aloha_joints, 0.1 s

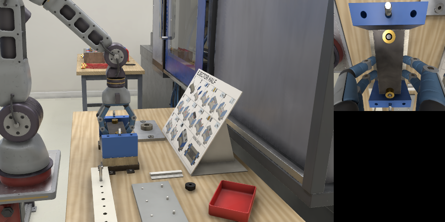R joints 2 -6 138 0 47 -2, 610 -9 951, 0 0 -100, 100 1 0, 55, tips 19 -35 146, 18 36 146, -18 36 146, -18 -36 146. Torso joints 322. Base. Camera 504 -1166 1353, 23 93 -28, 97 -23 2
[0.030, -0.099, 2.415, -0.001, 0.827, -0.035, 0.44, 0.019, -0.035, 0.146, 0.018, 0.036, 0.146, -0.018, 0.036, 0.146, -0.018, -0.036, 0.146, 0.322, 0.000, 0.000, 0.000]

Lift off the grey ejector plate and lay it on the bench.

[0.030, -0.099, 2.415, -0.001, 0.827, -0.035, 0.29, 0.019, -0.005, 0.136, 0.018, -0.006, 0.130, -0.018, -0.007, 0.131, -0.018, 0.007, 0.131, 0.322, 0.000, 0.000, 0.000]
